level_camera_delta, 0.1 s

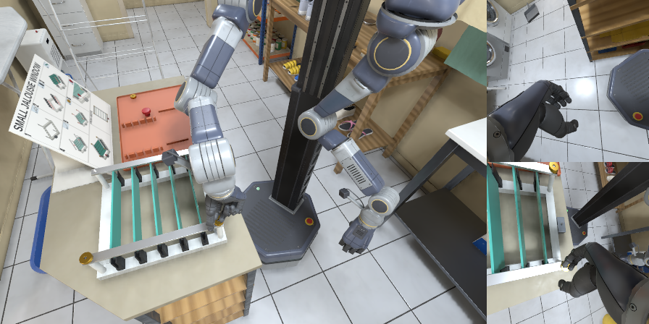R -59 546 273, -19 88 -43, 36 47 81, 25, tips 15 25 125, 24 65 124, 6 66 124, -10 40 66, -21 39 60. L 392 841 365, 26 91 33, 56 -42 71, 38, tips 15 -20 124, 21 -73 125, 4 -74 125, -12 -74 122, -28 -76 110. Base. Camera 1547, 1 77 64, 100 -1 0

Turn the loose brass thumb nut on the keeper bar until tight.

R494506502500557500503t500500500i500505501m500503502r500500500l500500500 L500500499500500500501t500500500i500500501m500500500r500500500l500500500 B500500500
